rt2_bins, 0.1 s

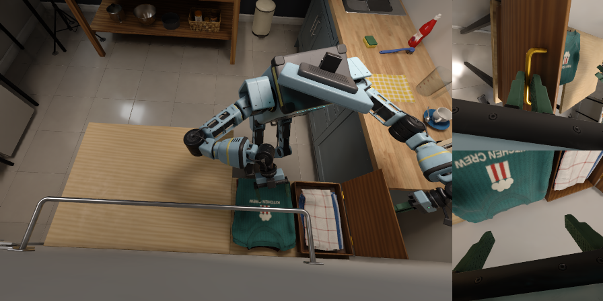R 486 -299 241, 66 10 -74, 13 96 24, 110. L 676 152 274, 1 -66 -75, -40 -69 60, 12. Base. Camera 609 -578 1131, -39 14 -91, 27 96 4

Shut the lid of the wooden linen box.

0 128 128 128 128 128 128 0 128 128 128 128 128 128 237 128 128 128
